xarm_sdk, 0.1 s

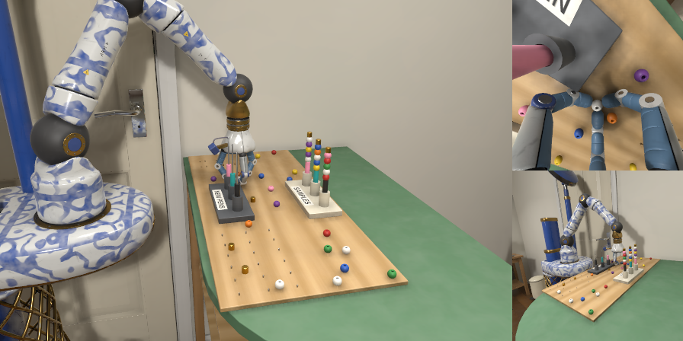R 458 119 9, 0 -1 -100, -11 99 -1, 17, tips 0 -17 133, 14 8 133, -15 8 133. Base. Camera 275 -876 446, 21 90 -37, 97 -22 1
arm.set_servo_cartesian([457.8, 118.9, 8.8, -179.5, -0.1, -173.7])
arm.set_gripper_position(102)
arm.move_thumb(0.0, -16.9, 133.1)
arm.move_index(13.7, 7.9, 133.0)
arm.move_middle(-14.5, 8.5, 132.8)
base.move(0.0, 0.0, 0.0)

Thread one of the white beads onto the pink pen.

arm.set_servo_cartesian([457.6, 118.0, 7.6, -179.5, 0.0, -173.7])
arm.set_gripper_position(51)
arm.move_thumb(0.0, -12.9, 133.1)
arm.move_index(8.7, 4.9, 133.0)
arm.move_middle(-10.5, 5.5, 132.8)
base.move(0.0, -0.1, 0.0)
